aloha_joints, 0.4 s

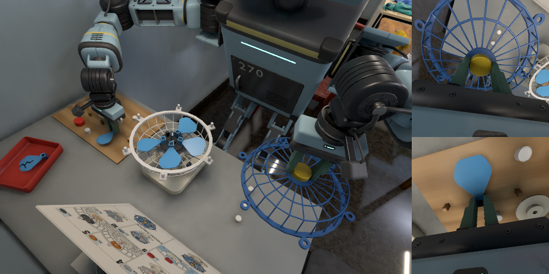R joints 110 64 -97 102 -97 77 -140, 484 -369 34, -2 -1 -100, -1 -100 1, 13. L joints 142 50 -95 114 109 -95 78, 448 222 271, 0 -1 -100, 24 -97 1, 38. Torso joints 380. Base. Camera 789 164 644, -59 -31 -75, -55 83 10
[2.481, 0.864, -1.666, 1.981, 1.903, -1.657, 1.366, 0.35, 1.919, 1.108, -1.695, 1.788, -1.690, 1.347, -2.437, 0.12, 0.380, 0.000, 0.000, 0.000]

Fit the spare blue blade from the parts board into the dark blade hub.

[2.482, 0.865, -1.665, 1.982, 1.903, -1.657, 1.367, 0.00, 1.920, 1.118, -1.693, 1.805, -1.704, 1.340, -2.427, 0.00, 0.380, 0.000, 0.000, 0.000]
